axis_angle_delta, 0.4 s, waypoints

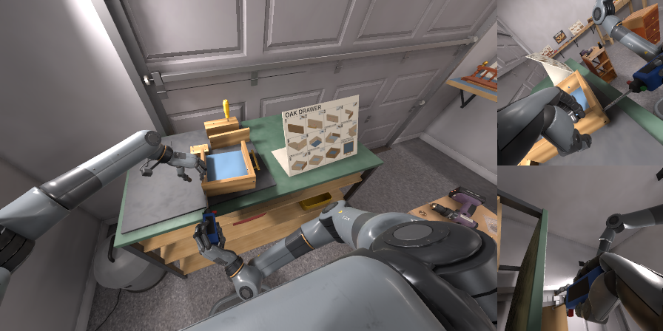R 378 32 48, 100 -6 2, 4 81 59, 35, tips 4 22 122, 26 69 124, 6 79 124, -15 70 121. L 577 44 98, -4 -8 -100, 7 99 -8, 31, tips 17 -23 123, 26 -70 125, 6 -71 125, -15 -70 121. Base. Camera 118 -26 634, 63 -22 -75, -33 -94 0

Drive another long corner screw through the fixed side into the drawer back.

right position: 1.6 -0.2 -0.1; rotation: 0.30 0.56 -0.77 0.6; gripper: 1.9; thumb: 1.5 4.5 -1.9; index: -0.3 -2.6 -0.9; middle: 0.0 -1.6 -0.4; ring: 0.0 -0.1 0.0
left position: -0.6 0.5 -2.9; rotation: 0.92 0.31 -0.25 3.2; gripper: 3.4; thumb: 0.0 0.0 0.0; index: 0.1 -0.6 0.2; middle: 0.0 -0.1 0.0; ring: 0.0 0.0 0.0
base: 0.0 0.0 0.0
